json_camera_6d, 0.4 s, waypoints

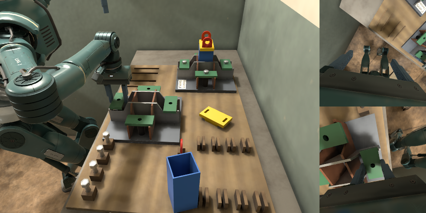R -147 -27 798, 6 80 60, -99 -2 13, 43. L -236 -428 960, 5 80 60, 26 57 -78, 110. Base. Camera 549, -5 -80 -60
{"right": {"position": [-0.147, -0.027, 0.798], "rotation": [-0.114, 0.599, -0.792, -0.992, -0.018, 0.129], "gripper": 0.043}, "left": {"position": [-0.236, -0.428, 0.960], "rotation": [0.963, -0.201, 0.181, 0.265, 0.569, -0.779], "gripper": 0.110}, "base": [0.000, 0.000, 0.000]}

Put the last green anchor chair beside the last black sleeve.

{"right": {"position": [-0.145, -0.024, 0.800], "rotation": [-0.115, 0.599, -0.792, -0.991, -0.018, 0.129], "gripper": 0.034}, "left": {"position": [-0.236, -0.428, 0.961], "rotation": [0.963, -0.201, 0.181, 0.265, 0.569, -0.779], "gripper": 0.110}, "base": [0.000, 0.000, 0.000]}
